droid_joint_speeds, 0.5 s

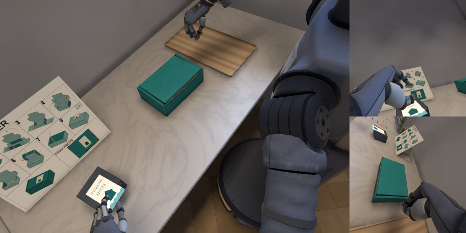R joints 113 56 -124 115 90 -36 10, 504 -176 187, 0 0 -100, 67 74 0, 0, tips 14 40 124, 22 49 125, 4 49 125, -12 51 122, -27 53 110. L joints -40 58 29 78 -1 60 85, 409 527 163, 65 -61 -45, -58 -2 -81, 16, tips 15 -25 124, 15 -68 125, 6 -43 74, -10 -40 66, -22 -39 60. Torso joints 686. Base. Camera 115 508 811, 36 -40 -84, -86 -50 -13

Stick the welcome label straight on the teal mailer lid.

[0.00, 0.00, 0.00, 0.00, 0.00, 0.00, 0.00, 1.00, 0.000, 0.000, 0.000, 0.000, 0.000, 0.000, 0.000, 0.000, 0.000, 0.000, 0.000, 0.000, 0.000, 0.000, 0.000, 0.64, -0.12, -0.60, -0.47, -0.11, 0.17, -0.17, 0.84, 0.000, 0.000, 0.000, 0.000, 0.000, 0.000, 0.000, 0.000, 0.000, 0.000, 0.000, 0.000, 0.000, 0.000, 0.000, 0.000, 0.000, 0.000, 0.000]
